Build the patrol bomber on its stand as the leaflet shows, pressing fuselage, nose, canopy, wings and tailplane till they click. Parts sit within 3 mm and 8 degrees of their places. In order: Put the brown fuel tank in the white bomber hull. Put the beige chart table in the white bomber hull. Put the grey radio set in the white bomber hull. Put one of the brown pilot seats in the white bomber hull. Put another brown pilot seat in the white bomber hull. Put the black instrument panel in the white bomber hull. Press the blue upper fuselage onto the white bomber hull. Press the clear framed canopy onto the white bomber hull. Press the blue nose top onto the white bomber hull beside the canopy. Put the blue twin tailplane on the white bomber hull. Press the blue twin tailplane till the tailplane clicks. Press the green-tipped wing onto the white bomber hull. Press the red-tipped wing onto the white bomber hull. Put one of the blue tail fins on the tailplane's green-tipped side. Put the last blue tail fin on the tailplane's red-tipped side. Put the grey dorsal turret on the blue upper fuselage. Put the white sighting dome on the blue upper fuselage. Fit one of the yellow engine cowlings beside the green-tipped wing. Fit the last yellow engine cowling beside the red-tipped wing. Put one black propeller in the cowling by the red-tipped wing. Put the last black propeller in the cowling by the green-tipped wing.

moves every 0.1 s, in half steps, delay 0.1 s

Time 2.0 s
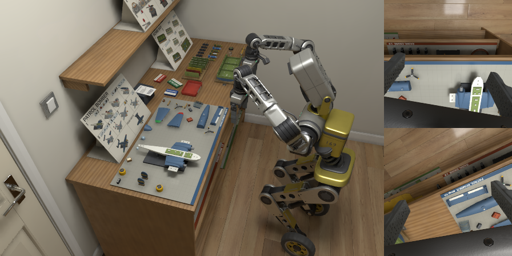C543 R568739596500600500449500414110e635705613 L547738526500600501449500414110e584710470

hold
R500496500 L500496500
R500488500e500488500 L500488500e500488500
R500476500e500474500 L500476500e499474498
R500466500e500462500 L500466500e499464498
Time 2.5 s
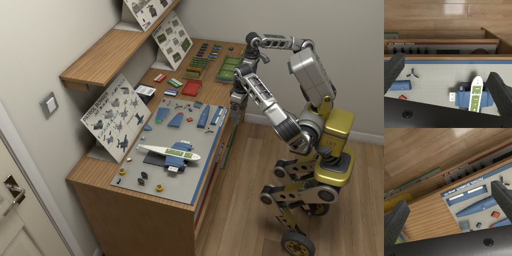C543 R568737596500600500449500414110e635704613 L547736526500600501449500414110e584709470

R500456500e499460498 L500456500e501458502
R500446500e497460497 L500446500e502454506
R500450500e497460499 L500450500e501456504
R500458500e500460500 L500458500e500458500
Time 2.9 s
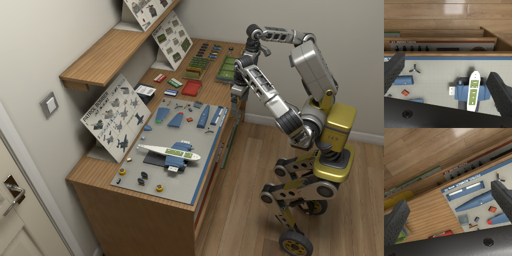C543 R568727596500600500449500414110e635696612 L547726526500600501449500414110e584701471

R500462500e500460500 L500462500e499460498
R500460500e500460500 L500460500e500460500
R500462500e500460500 L500462500e500460500
R500460500e500460500 L500460500e500460500
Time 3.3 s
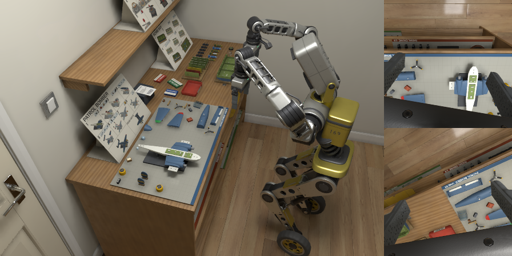C543 R568718596500600500449500414110e634687612 L547717526500600501449500414110e584692471

R500462500e500460500 L500462500e499460498
R500462500e500460500 L500462500e499460498
R500460500e500460500 L500462500e500460500
R500458500e500460500 L500458500e500460500
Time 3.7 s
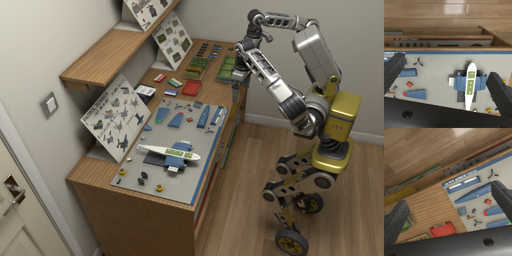C543 R568711596500600500449500414110e634678612 L547710526500600500449500414110e584683471

R500460500e500460500 L500460500e500460500
R500462500e500460500 L500460500e500460500
R500462500e500460500 L500462500e500460500
R500462500e501460502 L500462500e499460498
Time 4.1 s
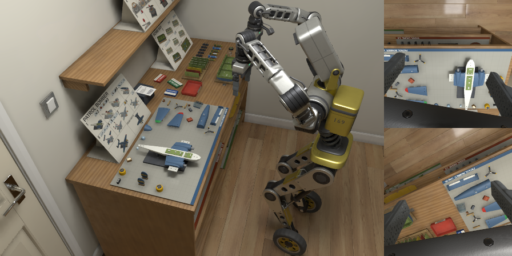C543 R568701596500600500449500414110e634669612 L547700526500600501449500414110e584674471

R500468500e503458503 L500470500e499462496
R500480500e503466503 L500480500e498472494
L500492500
hold
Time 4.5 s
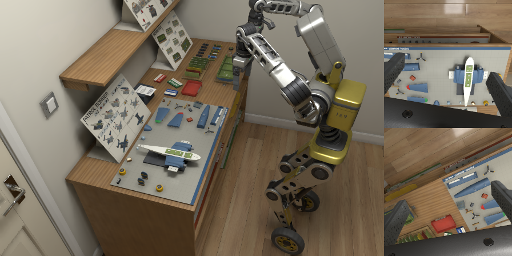C543 R568695596500600500449500414110e635661613 L547694526500600501449500414110e584666470

hold
hold
R500498500
R501500502 L500502500
R508508516499502498500e509500524 L497522503501506504500
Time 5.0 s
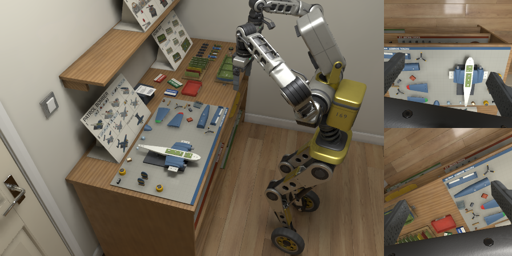C543 R568695596500600500449500414110e635661613 L547694526500600501449500414110e584666470

R520518535499504496500e519502549 L494548507505514509500
R534532560496508495500e535500564 L491582510509524513500
R545540577496510495500e548502574 L487608511513532516500
R552544589496512495500e549512588 L488620513515536518500
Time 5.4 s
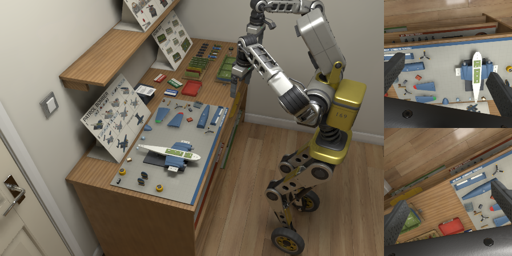C543 R573700605503600498445500416110e639661621 L545708528493600506438500422110e582671464

R555548592495512493500 L489624515517538517500
R556550594495512493500 L489622517518536514500
R553550593495512493500e548538580 L491614514518534512500
R554550595495512493500e548542574 L494588511514526509500
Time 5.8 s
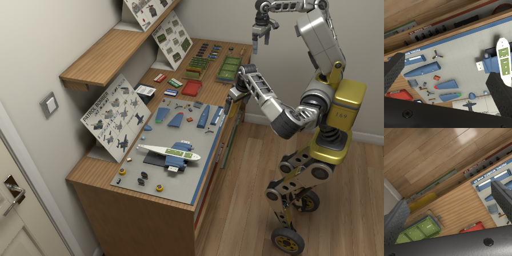C543 R585711625506600494438499422110e651664640 L543734531485596522419500441110e576688453

R554550595495512493500e549538560 L495560508511518506500
R554546589495512493500e546542557 L498530505506510504500
R549542582495510493500e540548553
R538534565498508494500e532538537 L500500500
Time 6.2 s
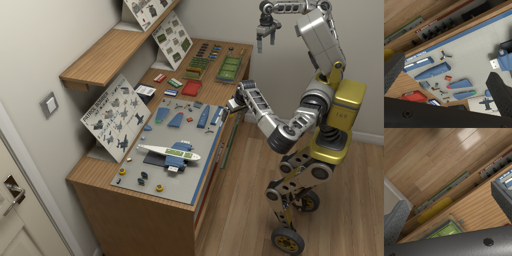C543 R597722645510599489431499428110e662674654 L542746532483594530412500452110e573701448

R525524544499506496500e521524520
R512510521
hold
R500500500
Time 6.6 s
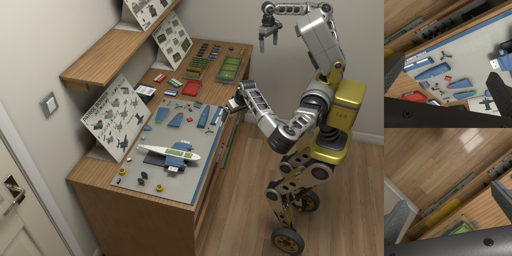C543 R601726653512599487429500430110e667680660 L542746532483594530413500451110e574701448

hold
hold
B500500505
B500500514
B500500524
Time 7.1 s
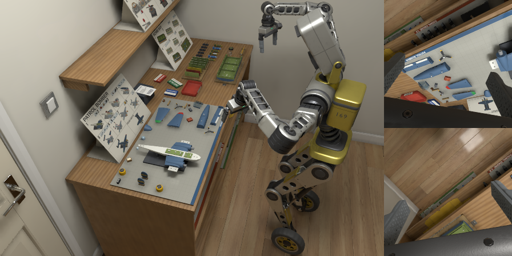C543 R600726653512599488429500429110e666680660 L542745531483594530413500450110e574701448

L499500498 B500500533
B500500541
L501500497 B500500550
R497500499 B500500558
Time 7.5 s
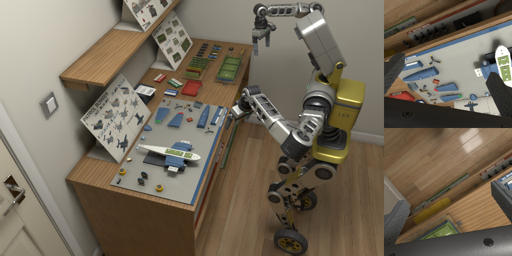C543 R589726646513599489437500422110e655680661 L544745519480594528419500441110e584701440

B500500564
B500500569
L500500500 B500500574
L500500500500498500500 B500500578
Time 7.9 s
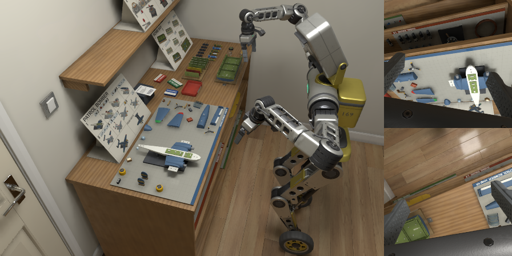C543 R570726631515599492454500411110e633680658 L552745497475594523432500426110e605702428

B500500580
B500500580
B500500580
B500500579
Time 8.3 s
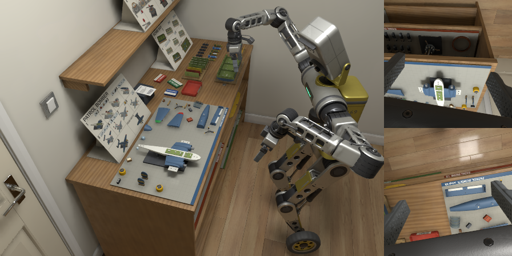C543 R552726608517599496477500403110e607680650 L567746474470594516453500412110e635702420

B500500577
B500500573
B500500568
B500500562
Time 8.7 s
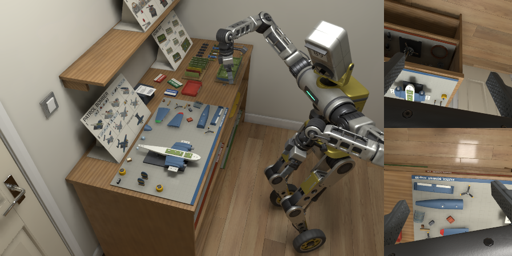C543 R541726583517599500500500400110e584680636 L585745455467594509474500403110e665702418

B500500555
B500500547
B500500539
R501500502 B500500530
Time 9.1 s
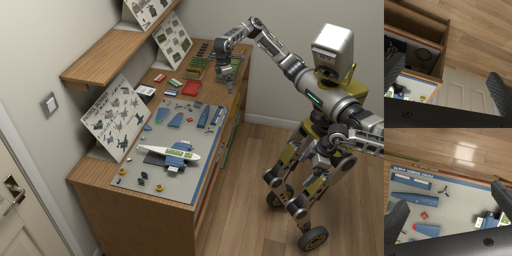C543 R537726564517599503516500401110e570680622 L601745445466594504490500401110e686702422

L498500501 B500500521
B500500511
R499500503 L498500501500502500500 B503500504
B511500502
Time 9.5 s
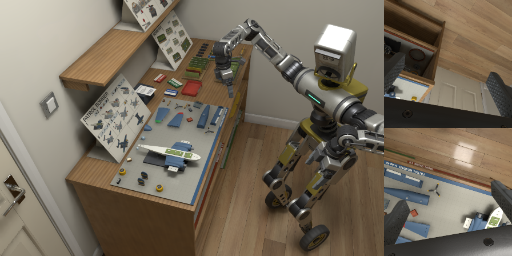C543 R536726558517599504521500402110e565680616 L606745443466594502495500400110e694701424

B522500503
B534500505
B545500508
B554501509
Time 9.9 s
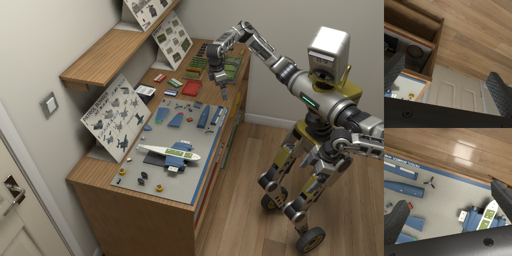C543 R526726552516599504522500402110e557680612 L597745437466594502495500400110e688702421

B560501510
R499500498 B563501511
B565500511
B564500510
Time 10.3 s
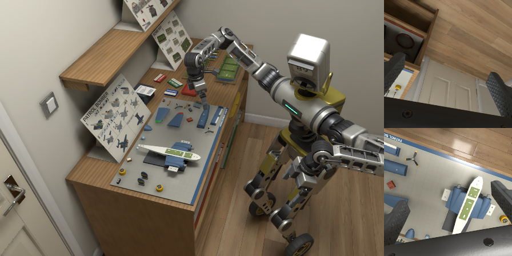C543 R502726535517599504525500403110e533680597 L577746423466594501499500400110e669702410

B562501510
B557501510
B550500509
B541500507
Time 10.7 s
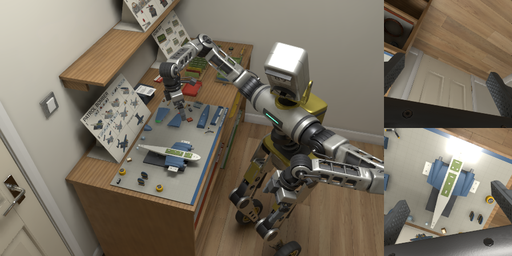C543 R479726518517599505528500404110e507680581 L558746408466594500501500400110e649702398

B530500505
B519500503
hold
hold
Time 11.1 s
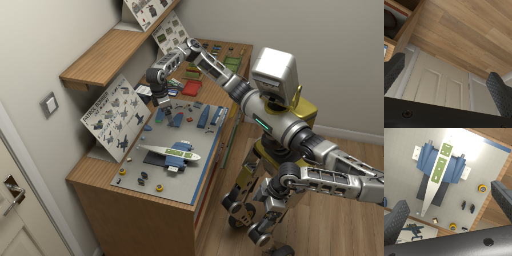C543 R470726511517598505529500404110e494680572 L549746402466594499503500400110e639701391

hold
hold
hold
hold
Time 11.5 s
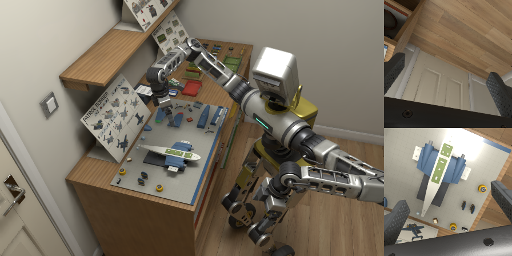C543 R470726511516599505529500404110e494680572 L550746402466594499503500400110e639701391

hold
R505510518500516500460
R508522538501538502460e501530553
R514538563500562504460e503558587
R516550582500580504470e511582607
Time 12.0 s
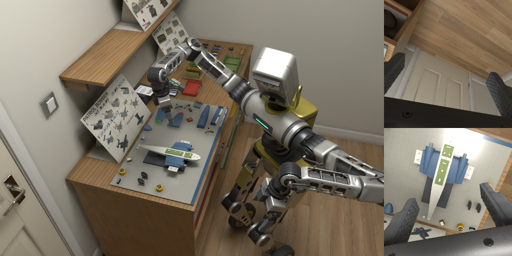C543 R471728515516599503516500401070e494683577 L550746402466594499503500400110e639702391

R519558593500592504500e524600613
R519564600502598506500e537616606
R519570600504598505500e544632590
R519572598505596502500
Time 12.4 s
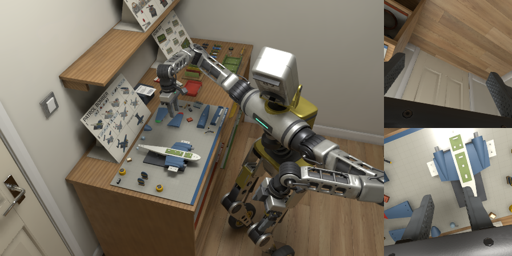C543 R475740534511599494452500412040e499704601 L549746402466594499503500400110e639702391

R519574598505596502500
R519574598505594502500
R520578597506592500500e596586542
R520580597506592500500e609548539
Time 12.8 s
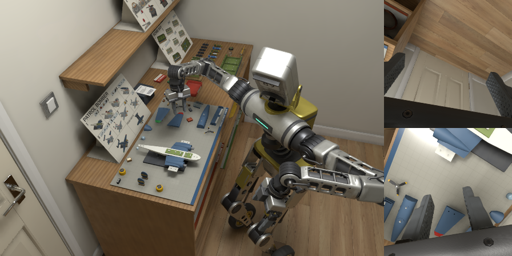C543 R479756555502600491406499465040e514732615 L549745402466594499503500400110e639702391

R520580597508590499500e614516535
R520580595507588497500e610490528
R517582594506586498500e600480519
R518584592506584498500e587496509
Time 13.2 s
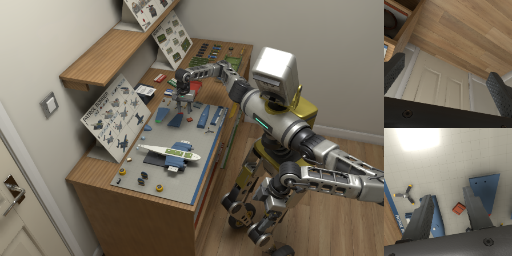C543 R483774576499600495405501532040e538737622 L549745402466594499503500400110e639701391

R520582585506580498500e571512500
R517576577504572499500e554514496
R514560559501556497500e537510496
R509540539501538497500e518506497
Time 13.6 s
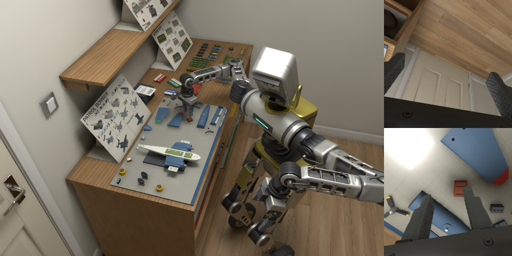C543 R487792595499600499440500580040e554738623 L549745402466594499503500400110e639702391

R503518520502518499500e508502499
Re502502499
hold
hold
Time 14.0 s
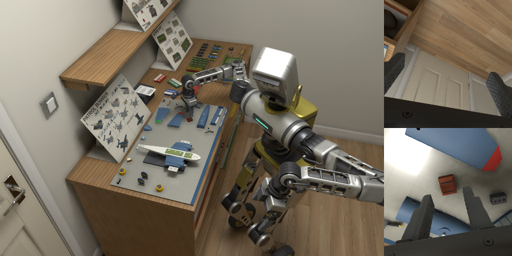C543 R488797600500600500455500589040e557739623 L549746402466594499503500400110e639702391

R500514500500500500500
R499530498
R500538500
R500538500500502500500e497508499
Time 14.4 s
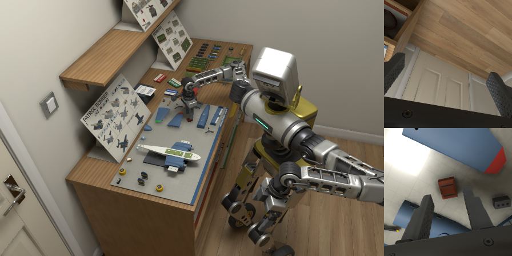C543 R488801600500600500455500589040e556739623 L549745402466594499503500400110e639702391

R500532500e499510498
R500524500
R500514500
hold
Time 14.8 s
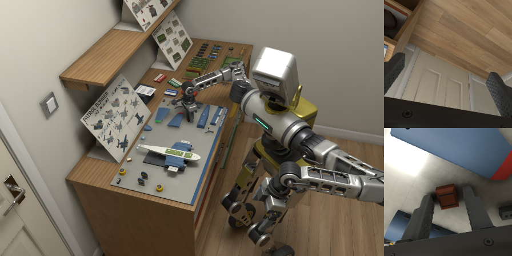C543 R488807600500600500456500590040e556740622 L549745402466594499503500400110e639701391

hold
hold
R500500500500500500460
hold
hold
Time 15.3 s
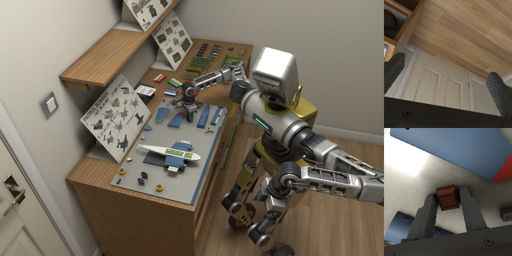C543 R488808600500600500456500590023e556740622 L549746402466594499503500400110e639702391

hold
R500490494500494500500
R496474484500486500500
R487464462500466500500
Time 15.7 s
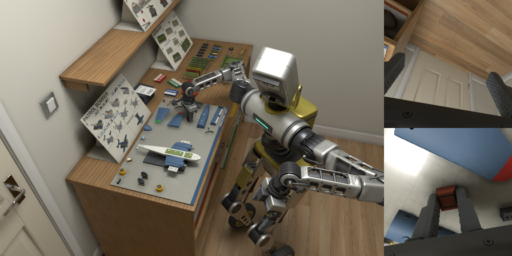C543 R488806599500600500453500588023e555740622 L549745402466594499503500400110e639702391

R476462432500438500500e448488503
R468462407500418500500e423488500
R465464393500406500500e403482494
R466466389500402500500e389472485
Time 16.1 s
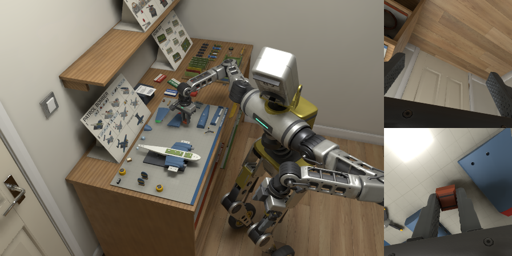C543 R483798583500600500417500556023e545737623 L549745402466594499503500400110e639701391

R465466387499402498500e384466476
R463466388497402499500e383462464
R464468390498400501500e387458452
R464472390498400501500
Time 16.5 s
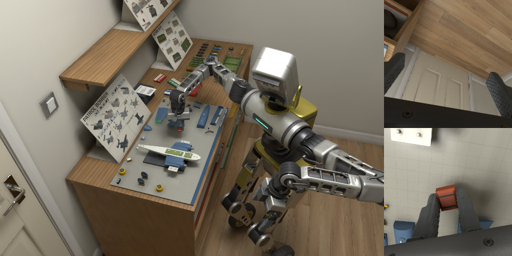C543 R475791559500600500401500484023e520730618 L549746402466594499503500400110e639702391

R463478388498400501500
R465484392500404500500
R467486397500410500500e421458417
R473492414498424501500
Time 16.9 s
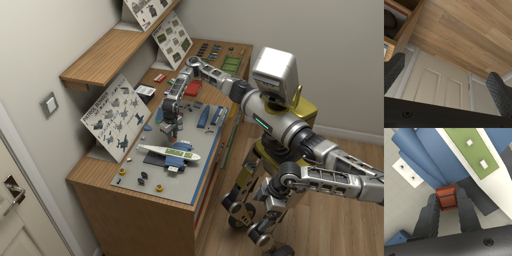C543 R468787538500600501431501427023e497720602 L549745402466594499503500400110e639701391

R481496439498444501500
R489504466500466500500
R494508485
R499508496498498501500
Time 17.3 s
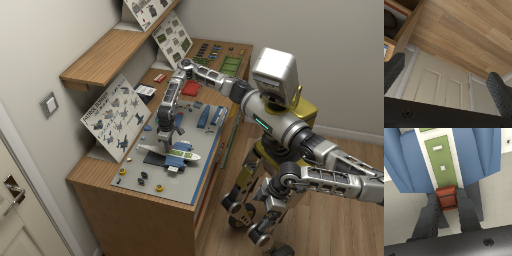C543 R464786524500600501469501405023e488716590 L549745402466594499503500400110e639702391

hold
R499502503
hold
R500502500
hold
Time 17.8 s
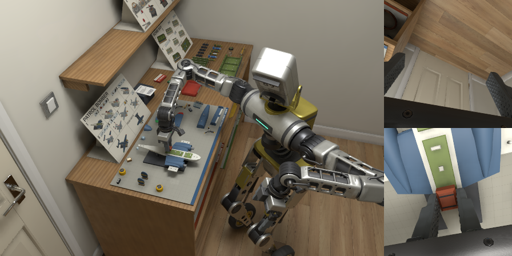C543 R463787523500600500470500405023e487716590 L549745402466594499503500400110e639702391

hold
R502504499
R504510500
R503512501
